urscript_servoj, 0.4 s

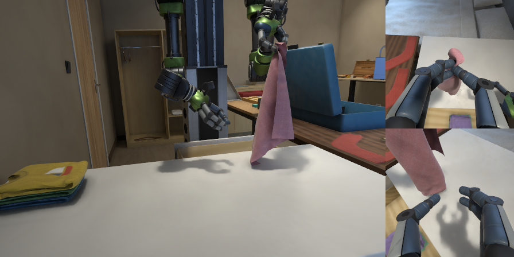R joints 19 -7 102 60 -110 24, 476 -162 964, 55 52 -65, 68 -73 -1, 36, tips 0 -27 145, 12 26 147, -12 26 147. L joints -21 5 135 29 -89 98, 529 15 1200, 72 -8 -69, -16 -99 -4, 0, tips 0 11 144, 12 0 146, -12 0 145. Torso joints 748. Base. Camera 1226 -517 1149, -92 30 -24, 32 95 -4
servoj([0.3296, -0.1187, 1.7859, 1.0559, -1.9191, 0.4208]) # right
rq_move(183) # right
set_thumb([0.000, -0.027, 0.145]) # right
set_index([0.012, 0.026, 0.147]) # right
set_middle([-0.012, 0.026, 0.147]) # right
servoj([-0.3748, 0.0881, 2.3540, 0.5067, -1.5619, 1.7027]) # left
rq_move(255) # left
set_thumb([0.000, 0.011, 0.144]) # left
set_index([0.012, 0.000, 0.146]) # left
set_middle([-0.012, 0.000, 0.145]) # left
set_torso([0.748])
set_base([0.000, 0.000, 0.0000])

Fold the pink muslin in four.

servoj([0.2139, -0.0401, 1.7069, 1.0930, -1.8895, 0.4056]) # right
servoj([-0.2836, 0.1052, 2.3423, 0.5978, -1.6735, 1.4842]) # left
rq_move(254) # left
set_thumb([0.000, -0.011, 0.133]) # left
set_index([0.012, 0.018, 0.136]) # left
set_middle([-0.012, 0.014, 0.137]) # left
